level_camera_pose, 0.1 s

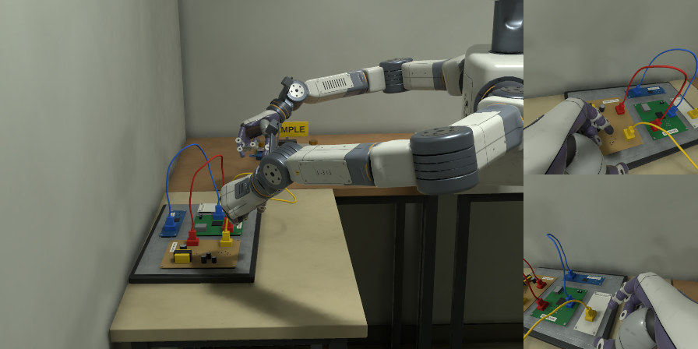R -35 538 1890, -4 69 -72, -100 -4 1, 26, tips 15 18 125, 15 76 125, 6 43 74, -10 41 66, -21 40 59. L -46 538 1466, 13 71 69, 99 -11 -8, 27, tips 15 -18 124, 15 -76 126, 6 -43 75, -10 -41 66, -22 -39 60. Base. Camera 678, -1 30 95, 100 3 0
R491635723496569428400496501026t500500500i500500500m500500500r500500500l500500500 L489635616513571569599489492027t500500500i500500500m500500500r500500500l500500500 B500500500

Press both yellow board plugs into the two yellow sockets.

R494631725497569428400496501028t500498500i500501500 L491632614514571569599488492029t500502500i500499500r500500499
